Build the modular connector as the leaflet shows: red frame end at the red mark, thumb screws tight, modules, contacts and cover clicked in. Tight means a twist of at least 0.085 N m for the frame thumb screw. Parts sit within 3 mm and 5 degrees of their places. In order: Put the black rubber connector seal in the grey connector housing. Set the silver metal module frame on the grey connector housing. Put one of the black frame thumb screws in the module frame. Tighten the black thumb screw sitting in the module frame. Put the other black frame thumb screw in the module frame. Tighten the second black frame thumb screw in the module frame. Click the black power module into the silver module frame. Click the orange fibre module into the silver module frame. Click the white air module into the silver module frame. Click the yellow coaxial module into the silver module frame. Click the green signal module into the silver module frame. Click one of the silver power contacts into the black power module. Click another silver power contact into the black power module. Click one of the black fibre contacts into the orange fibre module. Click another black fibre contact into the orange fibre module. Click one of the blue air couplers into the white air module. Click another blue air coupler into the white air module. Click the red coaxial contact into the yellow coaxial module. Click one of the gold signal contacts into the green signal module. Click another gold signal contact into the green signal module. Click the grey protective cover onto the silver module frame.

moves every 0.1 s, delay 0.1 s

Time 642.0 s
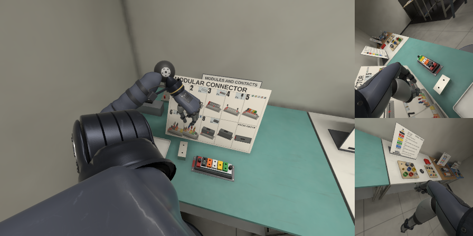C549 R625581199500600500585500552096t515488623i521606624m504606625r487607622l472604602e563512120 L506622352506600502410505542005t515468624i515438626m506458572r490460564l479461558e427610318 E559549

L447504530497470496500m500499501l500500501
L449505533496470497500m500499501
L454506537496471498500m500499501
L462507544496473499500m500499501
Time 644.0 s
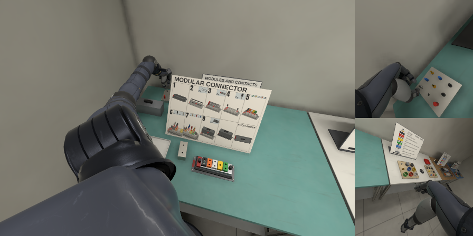C549 R625581199500600500585500552096t515488623i521606624m504606625r487607622l472604602e563512120 L482648444501600499451500413006t515468624i515438626m507457574r490460566l479461559e451597347 E559549

hold
L501501500500500501500
hold
hold
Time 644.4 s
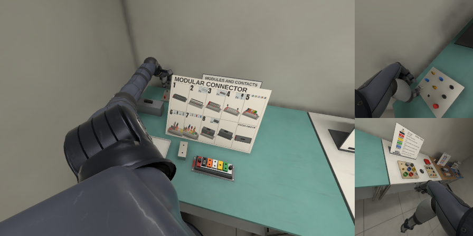C549 R625581199500600500585500552096t515488623i521606624m504606625r487607622l472604602e563512120 L483649444500600500452500412006t515468624i515438626m507457574r490460566l479461559e452597347 E559549

L499507500
L498514500
L499516500
L501512500
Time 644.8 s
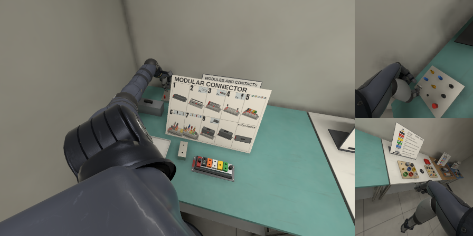C549 R625581199500600500585500552096t515488623i521606624m504606625r487607622l472604602e563512120 L482653444500600500452500412006t515468624i515438626m507457574r490460566l479461559e453598347 E559549

L501507500
hold
hold
Lt500497501i501505500
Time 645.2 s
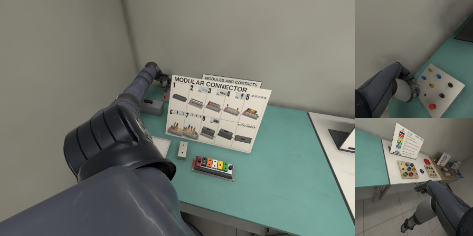C549 R625581199500600500585500552096t515488623i521606624m504606625r487607622l472604602e563512120 L482656444500600500452500412006t515468624i515438626m507457574r490460566l479461559e454599347 E559549

hold
Lt500496500i501506500
Lt500494500i501506500
Lt500494500i501506500
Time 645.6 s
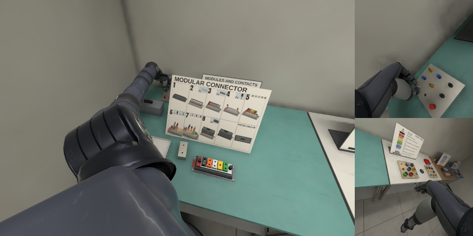C549 R625581199500600500585500552096t515488623i521606624m504606625r487607622l472604602e563512120 L482656444500600500452500412000t515465625i516444626m507457574r490460566l479461559e454599347 E559549

Lt500498499i500503499
Lt501494497i501507497m500500499r500500499l500500499
Lt501490496i502511495m500500497r500500497l501500498
Lt501486495l501500497
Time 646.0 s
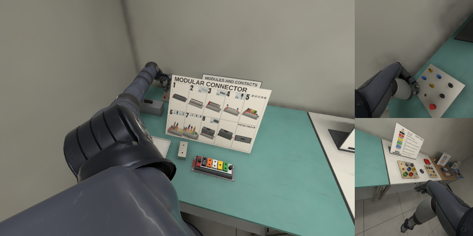C549 R625581199500600500585500552096t515488623i521606624m504606625r487607622l472604602e563512120 L482655445500600500452500412000t515464625i517447626m507456573r490460564l479461558e454599347 E559549

L499497499m500500497r500500497
L499492499t502488496i501510496m500500497r500500497l501500497
L500488500m500500497r500500497
L500488500
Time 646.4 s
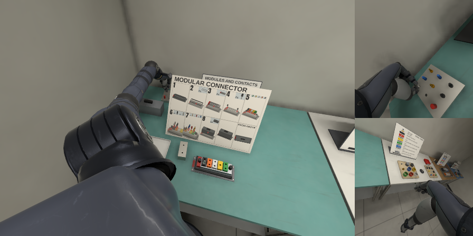C549 R625581199500600500585500552096t515488623i521606624m504606625r487607622l472604602e563512120 L482653444500600500452500412000t514462624i517445626m507456569r490460561l480461555e453598347 E559549

L500491500t503490497m500500497r500499497l500500498
L500496500
Lm500500497r500499498l500499498
hold
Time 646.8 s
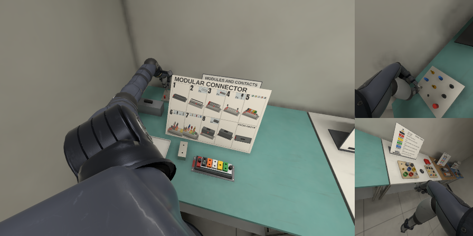C549 R625581199500600500585500552096t515488623i521606624m504606625r487607622l472604602e563512120 L482651444500600500452500412000t515463624i516446626m507456565r490459558l479461552e452598347 E559549

Lm500499498r500499498l500499499
hold
L500497498500501500500
L498487490499508499500m500499499r499498499l500499499
L495475479497517498500
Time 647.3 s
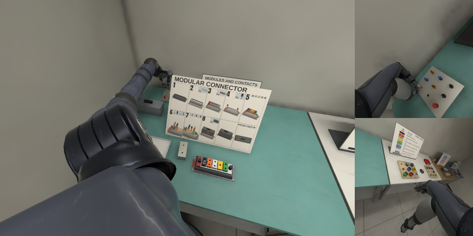C549 R625581199500600500585500552096t515488623i521606624m504606625r487607622l472604602e563512120 L482648442500600499448499415000t515463624i516446626m507455563r490458556l479460551e450598346 E559549

L492469467495525497500
L491470458495529496500
L491474451497528495500
L492479446498524495500
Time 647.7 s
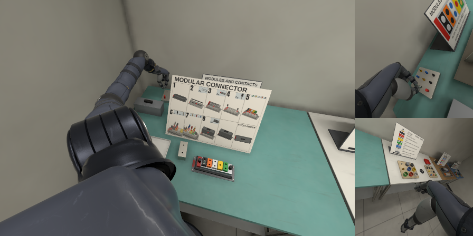C549 R625581199500600500585500552096t515488623i521606624m504606625r487607622l472604602e563512120 L479636426504600494420500440000t515463624i516446626m507454563r490457556l478459551e438597341 E559549

L491485442500518495500
L490490440502513495500
L490493439503509495500
L492493439503508495500
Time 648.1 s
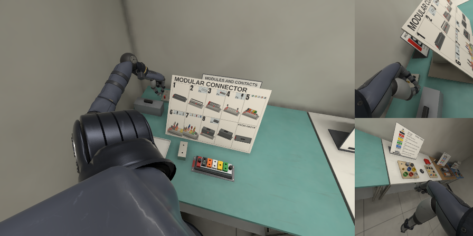C549 R625581199500600500585500552096t515488623i521606624m504606625r487607622l472604602e563512120 L476631401510599496409507458000t515463624i516446626m507454563r490457556l478459551e427607323 E559549

L495494439503510496500
L500496440504512497500
L510498441504515498500
L519499443503518499500
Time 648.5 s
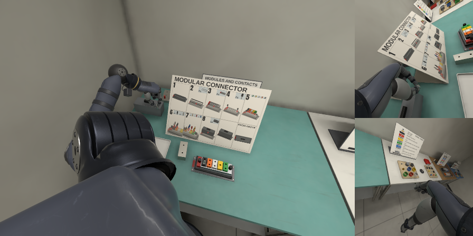C549 R625581199500600500585500552096t515488623i521606624m504606625r487607622l472604602e563512120 L476629376514599502404514475000t515463624i516446626m507454563r490457556l478459551e423615304 E559549

L529501448502521501500
L537502453502523502500
L543504458501525503500
L546505461500526504500
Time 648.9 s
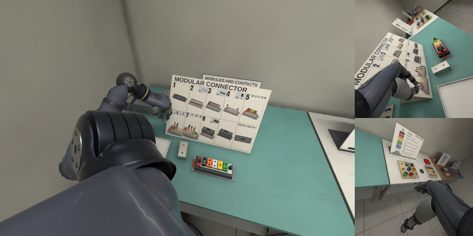C549 R625581199500600500585500552096t515488623i521606624m504606625r487607622l472604602e563512120 L491630355511599501401511508000t515463624i516446626m507454563r490457556l478459551e423616300 E559549

L548505462500526504500e512500528
L549505462500526504500e517500533
L548504462500526504500e521498538
L547505462500525503500e527498538
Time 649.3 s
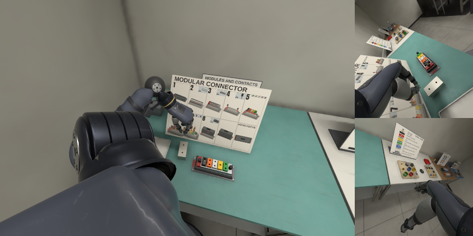C549 R625581199500600500585500552096t515488623i521606624m504606625r487607622l472604602e563512120 L511632339504600499411504545000t515463624i516446626m507454563r490457556l478459551e429615314 E559549

L544511462499522501500e530502530
L540516463499519500500e530507518
L528519471499513499500
L517519481499506499500
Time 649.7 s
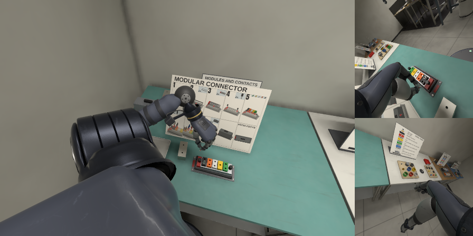C549 R625581199500600500585500552096t515488623i521606624m504606625r487607622l472604602e563512120 L527638325501600497426503567000t515463624i516446626m507454563r490457556l478459551e440617323 E559549

L508514490499502499500
L503506496
L501502498500501499500
hold
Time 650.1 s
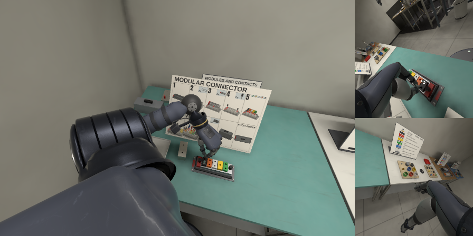C549 R625581199500600500585500552096t515488623i521606624m504606625r487607622l472604602e563512120 L530642322502600497428504569000t515463624i516446626m507454563r490457556l478459551e442618322 E559549

hold
hold
L500502501499500499500
L500505501
L500506501
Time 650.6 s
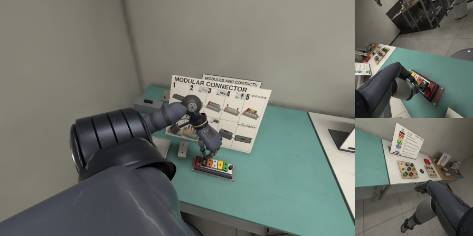C549 R625581199500600500585500552096t515488623i521606624m504606625r487607622l472604602e563512120 L530643322503600496428505569000t515463624i516446626m507454563r490457556l478459551e442619321 E559549

L500505500
hold
L500501500
hold
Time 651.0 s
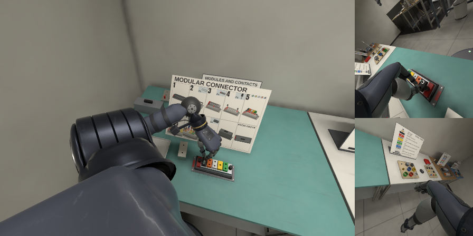C549 R625581199500600500585500552096t515488623i521606624m504606625r487607622l472604602e563512120 L530644322503600496428505569000t515463624i516446626m507454563r490457556l478459551e441619321 E559549

hold
hold
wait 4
L500504500
L500508500
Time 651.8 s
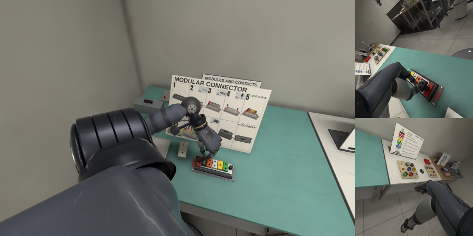C549 R625581199500600500585500552096t515488623i521606624m504606625r487607622l472604602e563512120 L530645322503600496428505569000t515463624i516446626m507454563r490457556l478459551e441619320 E559549

L500509499
L500508499
L500505500
hold
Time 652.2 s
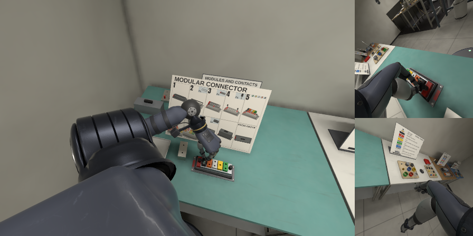C549 R625581199500600500585500552096t515488623i521606624m504606625r487607622l472604602e563512120 L530648322503600496428505569000t515463624i516446626m507454563r490457556l478459551e441619320 E559549

L499500500
L499497500
L500497500
hold
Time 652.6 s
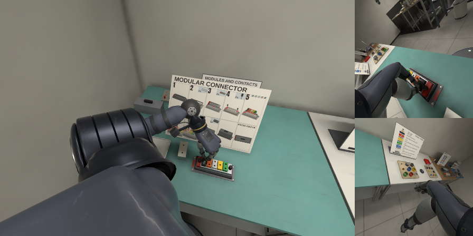C549 R625581199500600500585500552096t515488623i521606624m504606625r487607622l472604602e563512120 L530647322503600496428505569000t515463624i516446626m507454563r490457556l478459551e441619320 E559549

hold
L500497500t502492498i501509497
L500495501t501497499i501503499
L498482502500499500500t500501500i500499500
L494470507t500502500i500498500
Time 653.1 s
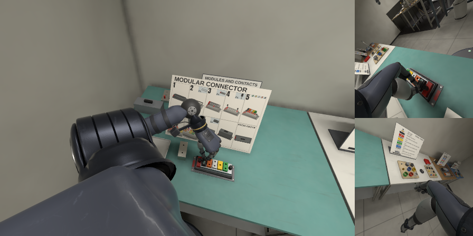C549 R625581199500600500585500552096t515488623i521606624m504606625r487607622l472604602e563512120 L530646322503600495428505569000t516463624i516445626m507454563r490457556l478459551e441618321 E559549

L482472522501497501500t499504500i499495500m500500501e491490509
L470479536501494501500t499504500i499493500m500499503r500501502l500501503e482488503
L463484542501491501500i499495500m500502506r500502506l501503504e476487497
L460487542501488501500t500502500m500504506r500501504l501501506e477489492
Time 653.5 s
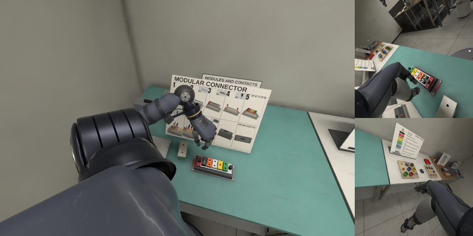C549 R625581199500600500585500552096t515488623i521606624m504606625r487607622l472604602e563512120 L522635331503600497425504565004t515466624i516441626m507454564r490457556l478459551e437615323 E559549

L458489541501483500500m499502506r500501506l500500503e477495483
L456491539502477499500m499500505r500501505l500500502e479500475
L454494537502472498500r500502503l500500502
L452496536501469498500r500500502
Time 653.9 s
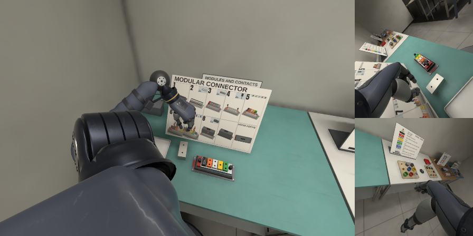C549 R625581199500600500585500552096t515488623i521606624m504606625r487607622l472604602e563512120 L505629348505600500411504545005t515468624i515438626m506457572r490459564l478461557e427612316 E559549

L451497536501467497500r500500501l501500502
L452497537500467496500m500500501
L456500541499470497500
L464503547498474498500
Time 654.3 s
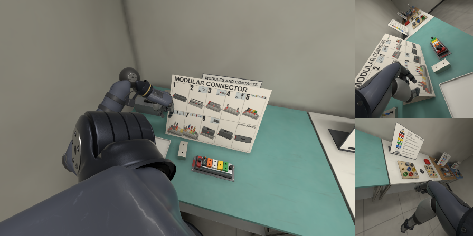C549 R625580199500600500585500552096t515488623i521606624m504606625r487607622l472604602e563512120 L482627366510599504401511494006t515468624i515438626m506457574r490460566l479461559e423615302 E559549

L477507553497482500500
L490511557497491501500
L505515558496500503500
L516518556495506504500
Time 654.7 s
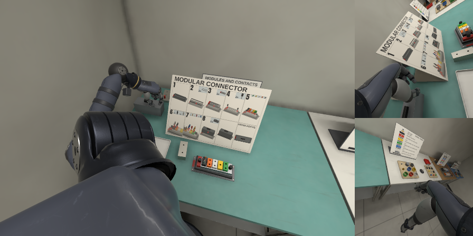C549 R625580199500600500585500552096t515488623i521606624m504606625r487607622l472604602e563512120 L474630388511599501404510473006t515468624i515438626m506457574r490460566l479461559e426610317 E559549

L522520555496508504500
L522521553497507504500
L520524551500502505500
L517526548503497505500
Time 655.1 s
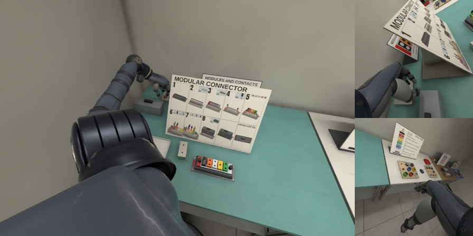C549 R625580199500600500585500552096t515488623i521606624m504606625r487607622l472604602e563512120 L483639411505600493402503483006t515468624i515438626m506457574r490460566l479461559e439599340 E559549

L512524538505493504500
L508519527505492502500
L504513515504494501500
L502507507503497501500
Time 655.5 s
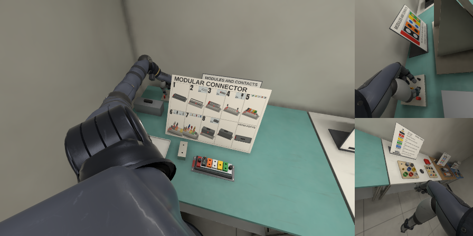C549 R625580199500600500585500552096t515488623i521606624m504606625r487607622l472604602e563512120 L487647426501600498403501474006t515468624i515438626m506457574r490460566l479461559e449596347 E559549

L501504503
hold
hold
L500500500
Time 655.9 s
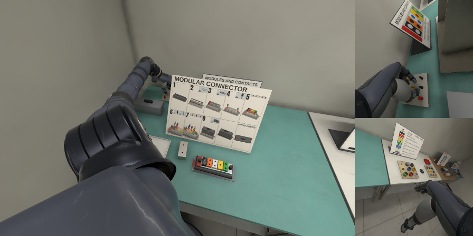C549 R625580199500600500585500552096t515488623i521606624m504606625r487607622l472604602e563512120 L487649427500600500404500472006t515468624i515438626m506457574r490460566l479461559e449597347 E559549

L500501500
L500507500
L500513500
L500515500
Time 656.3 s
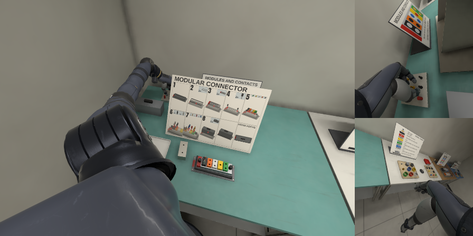C549 R625580199500600500585500552096t515488623i521606624m504606625r487607622l472604602e563512120 L487652427500600500404500472006t515468624i515438626m506457574r490460566l479461559e450597347 E559549

L500513500
L500508500
hold
hold
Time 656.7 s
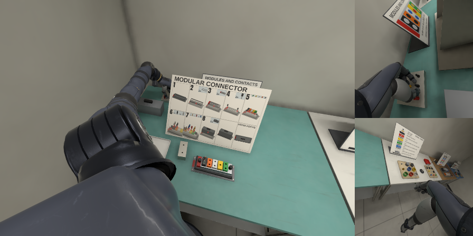C549 R625580199500600500585500552096t515488623i521606624m504606625r487607622l472604602e563512120 L487655427500600500404500472006t515468624i515438626m506457574r490460566l479461559e452598347 E559549

hold
Lt500496500i501506500
hold
Lt500496500i501506499
Lt500496500i501506499
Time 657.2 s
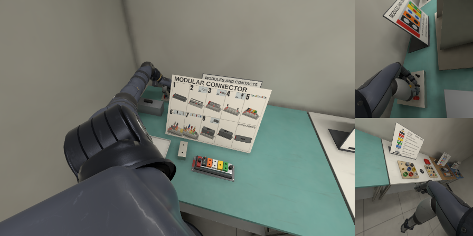C549 R625580199500600500585500552096t515488623i521606624m504606625r487607622l472604602e563512120 L487655427500600500404500472000t515464624i516444626m506457574r490460566l479461559e452598347 E559549

Li500505500
Lt500497499i500503499
Lt501494497i501507496m500500497r500500498l500500499
Lt501490496i502511495r500500497l500500497
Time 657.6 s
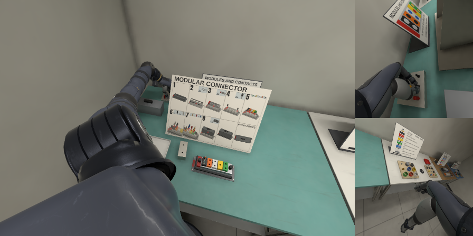C549 R625581199500600500585500552096t515488623i521606624m504606625r487607622l472604602e563512120 L488655427500600500404500472000t515464624i516446626m506457574r490460565l479461559e452598347 E559549

L499498500m500500497r500500497l501500497
L500494500t501489497i502511496m500500497r500500497
L500490500m500500497r500500497l501499498
L500488500m500500497l500500498
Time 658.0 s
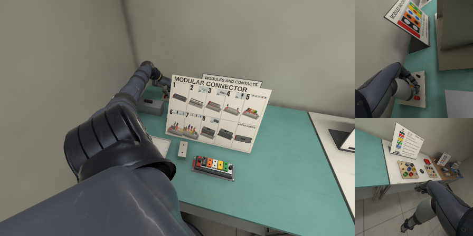C549 R625580199500600500585500552096t515488623i521606624m504606625r487607622l472604602e563512120 L487653427500600500404500472000t515463624i516446625m506457569r490460562l479461555e451598347 E559549

L500490500m500500497r500500497l500500498
L500494500m500500497l500500498
L500497500m500500497r500499497l500499498
hold
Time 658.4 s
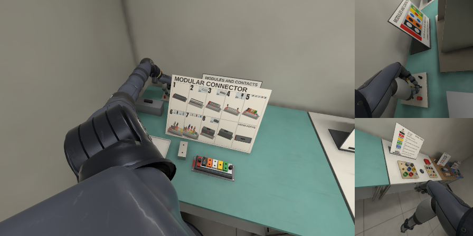C549 R625580199500600500585500552096t515488623i521606624m504606625r487607622l472604602e563512120 L488650427500600500404500472000t515463624i517446625m506456566r490460558l479460553e450597347 E559549

Lm500499498l500499499
Lm500499498r500499499l500499499
hold
L498491496500503499500
L494476488500509498500r499499499l500499499
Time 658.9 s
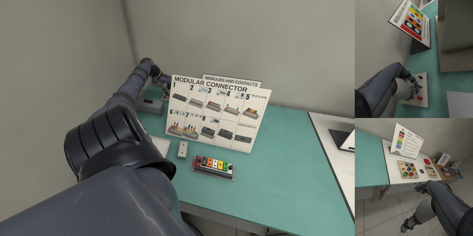C549 R625581199500600500585500552096t515488623i521606624m504606625r487607622l472604602e563512120 L487649427501600500403501474000t515463624i517446625m506455563r490459557l478459551e449597347 E559549

L489464476500515497500
L485460465500520495500
L483466456500518494500
L482479448499510494500
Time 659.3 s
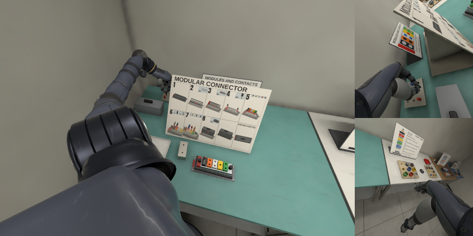C549 R625580199500600500585500552096t515488623i521606624m504606625r487607622l472604602e563512120 L482634413507600501400507498000t515463624i517446625m506455563r490458556l478458550e437597341 E559549

L480493443498502495500
L479501441498496496500
L483504440498496497500
L491503439499499497500
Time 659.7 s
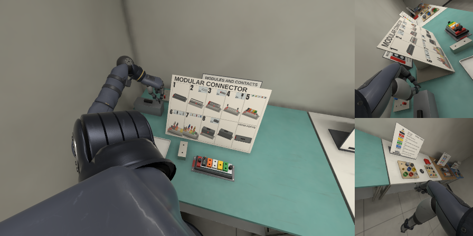C549 R625580199500600500585500552096t515488623i521606624m504606625r487607622l472604602e563512120 L475632388513599500401513497000t515463624i517446625m506455563r490458556l478458550e426609318 E559549

L504499441500505498500
L518494444502513499500
L532490451503520501500
L543487459504526502500
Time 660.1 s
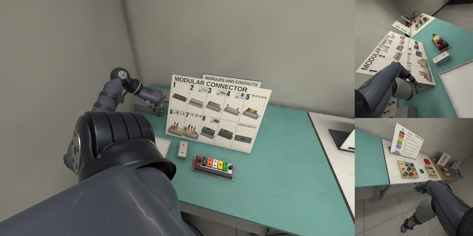C549 R625580199500600500585500552096t515488623i521606624m504606625r487607622l472604602e563512120 L481630365514599502402514514000t515463624i517446625m506455563r490458556l478458550e423615305 E559549

L549486466505529503500
L552484469505531503500e508485538
L553483470504531503500e507474549
L554483469504531504500
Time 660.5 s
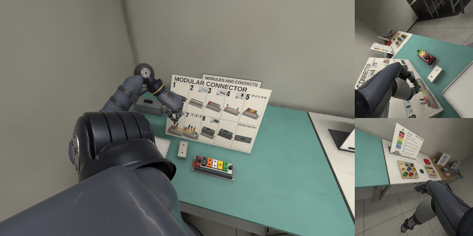C549 R625581199500600500585500552096t515488623i521606624m504606625r487607622l472604602e563512120 L503623351510599504417506555000t515463624i517446625m506455563r490458556l478458550e426608320 E559549

L550487469503531504500
L544493470502529503500
L539500469501527503500
L534513464500528503500e541494528
